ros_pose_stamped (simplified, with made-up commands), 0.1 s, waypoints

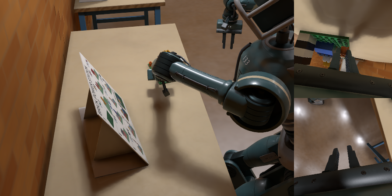R 292 -420 130, 0 0 -100, 98 21 0, 23. L 543 -206 39, 35 -74 -57, 90 43 -1, 15. Base. Camera -62 1173 977, 36 -73 -58, -91 -41 -4
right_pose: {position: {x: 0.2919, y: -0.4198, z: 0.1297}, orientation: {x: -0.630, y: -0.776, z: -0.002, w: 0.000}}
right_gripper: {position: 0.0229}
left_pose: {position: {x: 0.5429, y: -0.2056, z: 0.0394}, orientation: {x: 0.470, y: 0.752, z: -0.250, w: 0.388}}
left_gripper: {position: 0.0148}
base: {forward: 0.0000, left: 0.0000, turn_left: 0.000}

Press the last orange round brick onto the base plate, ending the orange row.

right_pose: {position: {x: 0.2920, y: -0.4198, z: 0.1296}, orientation: {x: -0.630, y: -0.777, z: -0.001, w: 0.001}}
left_pose: {position: {x: 0.5460, y: -0.2067, z: 0.0363}, orientation: {x: 0.470, y: 0.753, z: -0.250, w: 0.388}}
left_gripper: {position: 0.0085}
base: {forward: -0.0002, left: 0.0003, turn_left: 0.000}
